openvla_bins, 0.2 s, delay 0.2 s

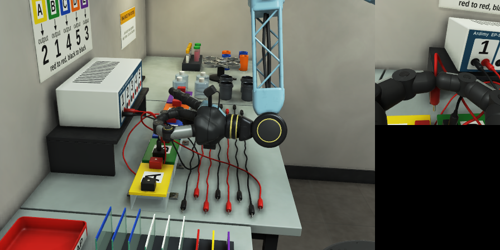R -78 -11 966, -98 -8 20, 22 -44 87, 0, tips 0 -14 157, 30 125 156, 0 7 159, -30 126 156. Base. Camera 550, 2 -92 -39

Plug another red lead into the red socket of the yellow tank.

128 134 130 127 128 129 0 128 128 128 128 128 128 128 128 128 128 128 128 128 128 128
